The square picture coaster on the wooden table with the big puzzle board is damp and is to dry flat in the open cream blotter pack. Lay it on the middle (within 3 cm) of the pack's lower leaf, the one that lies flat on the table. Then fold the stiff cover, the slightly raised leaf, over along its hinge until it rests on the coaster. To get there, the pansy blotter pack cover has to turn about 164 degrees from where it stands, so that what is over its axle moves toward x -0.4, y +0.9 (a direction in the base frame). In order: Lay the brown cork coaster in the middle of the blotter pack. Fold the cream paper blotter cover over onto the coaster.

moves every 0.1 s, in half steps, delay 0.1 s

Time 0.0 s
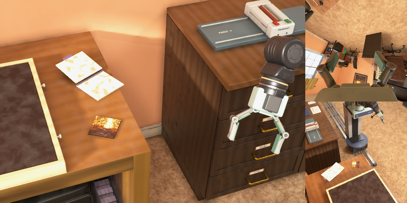C541 R560693434472579445596524485096e598657472

hold
B505500500
B518500500
B534500499
B548500499
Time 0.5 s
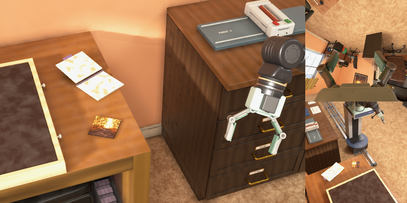C541 R554693432472578445596524485096e592657470

B554501499
B553501499
B545500499
B531500499
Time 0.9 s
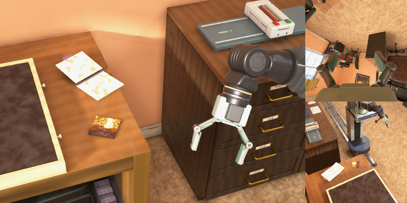C541 R533693425472579445596524485096e572657462

B514500499
hold
hold
hold
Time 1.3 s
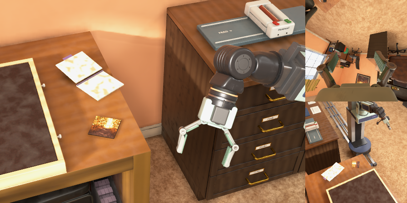C541 R530693424472579445596524485096e568657461

hold
hold
hold
R490500508504496505500
R476502517508492510500
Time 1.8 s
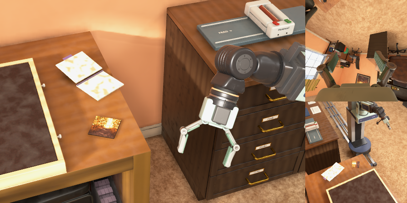C541 R530693424472579445596524485096e569657461

R453504535517484518500
R432506553524478526500
R411512573535470534500
R397518588541466539500
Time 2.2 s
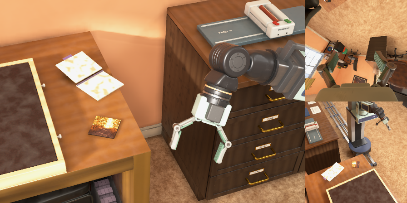C541 R523694430468580449594534496096e562657464

R392524598545462539500
R392530605547460537500
R398538609547460532500
R403544612548460530500
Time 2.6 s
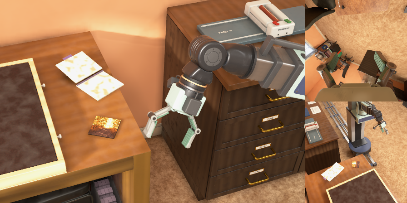C541 R506698445460583461583551525096e551658471

R410552613549462525500
R415556616548462522500
R421564616548464517500
R427568618548464515500
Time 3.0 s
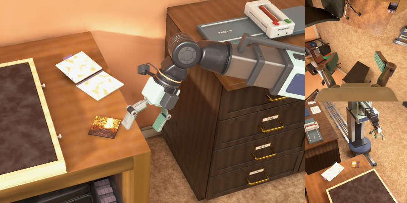C541 R492706463456586474567551554096e540664480

R431572619547464513500
R437576619544464510500
R443580617542466507500
R447584618542468505500
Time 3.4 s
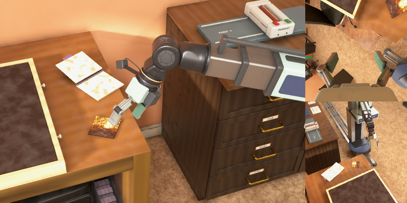C541 R481717481454588486550539577096e531673489

R451588616541468503500
R456590617540468501500
R459594616537468498500
R465596614537470496500
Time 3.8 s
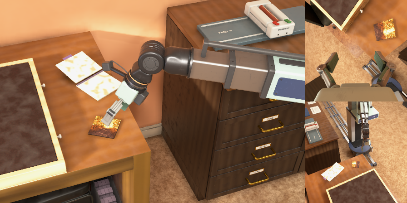C541 R473731500454589498534521592096e523684500

R469598612532474495500
R471598612527480497500
R476592601518486498500
R481584591512492498500
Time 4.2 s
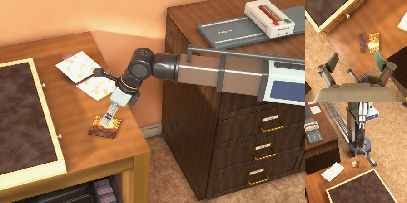C541 R468747518455589506521504598096e517697511

R485564568
R491544548
R495526527
hold
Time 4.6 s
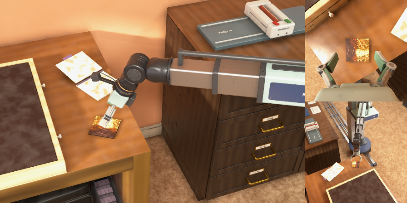C541 R466757528456589508519500598096e515704518

hold
hold
hold
R496508499
R494518500
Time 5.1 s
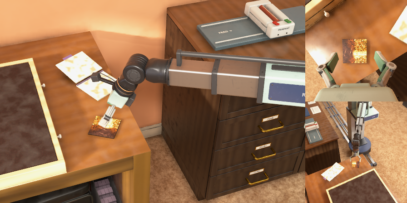C541 R465758530456589508519500598096e515705519

R487536498500502500500
R483546500
R483550500500504500500
R487546500
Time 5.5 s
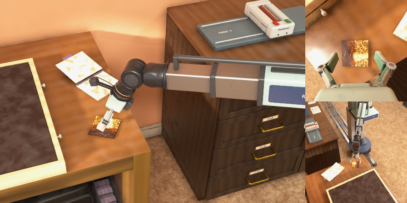C541 R463764529456589509520500598096e512710519

R493538498
R497530499
R500522500
R500516500
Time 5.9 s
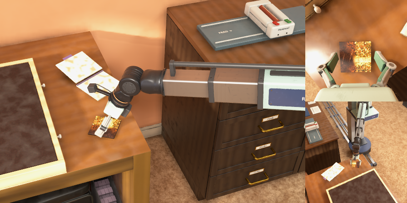C541 R462769529456589509521500598096e511715518

R500510500
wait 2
R500502500499500498490
R500502500499500498490
R500502500500500500490
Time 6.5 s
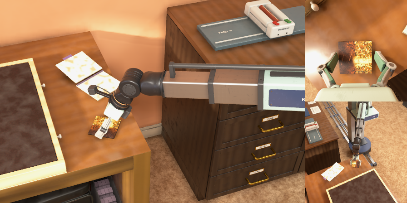C541 R462770529456589509521500598096e511715518

hold
R498506501500500500490
R496508501500500500490
R496508501500500500490
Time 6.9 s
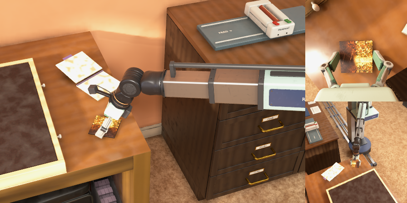C541 R462770529456589509521500598089e511715518

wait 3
R496502501
R497494503
R495478510500502500500
R495460523500504500500
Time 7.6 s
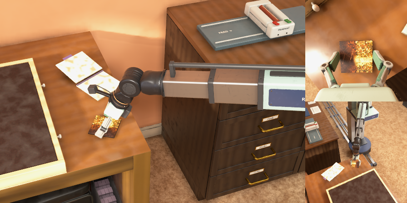C541 R462769530456589509521500598089e511714518

R494442544500510500500
R489434567500518500500
R485434592500528500500
R484442613500536500500
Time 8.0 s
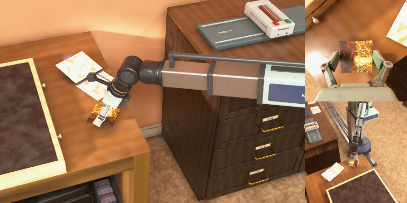C541 R461760538457589513529500596089e509706524

R484460630500540500500
R484478639500544500500
R486494644502546499500
R488504644502546499500
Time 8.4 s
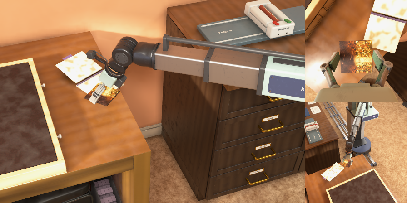C541 R458755559461590522550501587089e504702539

R491512632502540499500
R492516619500532500500
R495514590500522500500
R497510565
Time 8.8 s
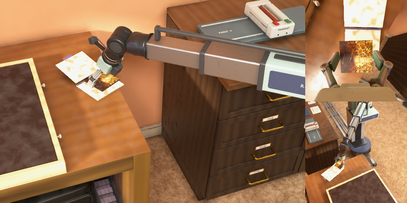C541 R457756577466590529564500576089e500703549

R500506536
R500504517502504499500
hold
R498500501
